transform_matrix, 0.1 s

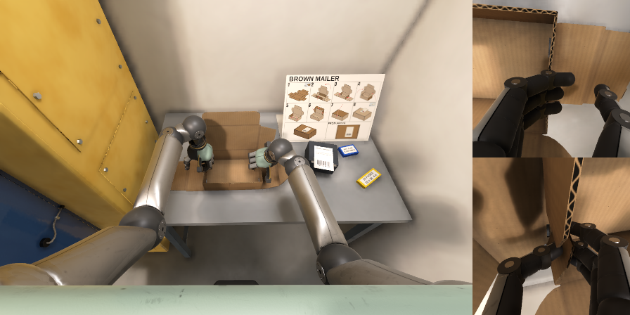R 636 -99 890, 40 20 -89, -11 98 17, 0, tips 0 6 135, 23 26 147, 0 18 145, -23 24 147. L 598 131 915, 1 0 -100, -2 100 0, 43, tips 0 69 145, 23 16 129, 0 8 133, -23 8 132. Base. Head 0 54. Camera 123 -1 1643, 58 0 -81, 0 -100 0
right matrix: -0.909 -0.108 0.403 0.636 -0.030 0.980 0.196 -0.099 -0.416 0.166 -0.894 0.890; gripper: 0.000; thumb: 0.000 0.006 0.135; index: 0.023 0.026 0.147; middle: 0.000 0.018 0.145; ring: -0.023 0.024 0.147
left matrix: -1.000 -0.022 0.012 0.598 -0.022 1.000 -0.004 0.131 -0.012 -0.004 -1.000 0.915; gripper: 0.043; thumb: 0.000 0.069 0.145; index: 0.023 0.016 0.129; middle: 0.000 0.008 0.133; ring: -0.023 0.008 0.132
base: 0.000 0.000 0.000
head: -0.002 0.949

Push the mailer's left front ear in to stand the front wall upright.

right matrix: -0.913 -0.109 0.392 0.637 -0.035 0.981 0.192 -0.099 -0.406 0.161 -0.900 0.888; thumb: 0.000 0.011 0.132; index: 0.023 0.025 0.147; middle: 0.000 0.004 0.140
left matrix: -1.000 -0.025 0.004 0.597 -0.025 1.000 -0.004 0.132 -0.004 -0.004 -1.000 0.905; thumb: 0.000 0.068 0.145; index: 0.023 0.014 0.132; ring: -0.023 0.000 0.139
head: -0.004 0.950
